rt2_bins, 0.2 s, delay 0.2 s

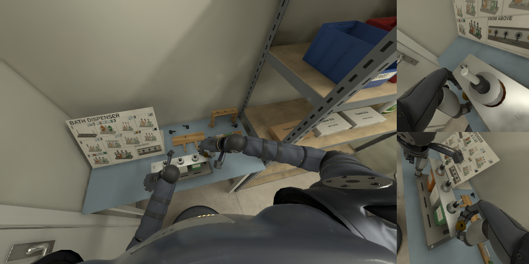R 397 -125 142, 0 1 -100, 72 69 1, 19, tips 15 31 124, 24 65 125, 6 65 125, -10 43 56, -22 42 51. L 345 147 52, 0 0 -100, -26 -97 0, 39, tips 15 -20 124, 23 -74 125, 6 -74 125, -10 -40 66, -21 -39 59. Base. Camera 121 -17 763, 56 -13 -82, -23 -97 0

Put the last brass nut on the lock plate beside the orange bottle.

0 128 128 128 128 128 128 242 128 128 128 128 128 128 128 128 128 128 128 128 128 128 128 128 128 128 128 128 129 153 128 126 128 128 129 128 128 130 128 128 128 128 128 128 128 128 128 128
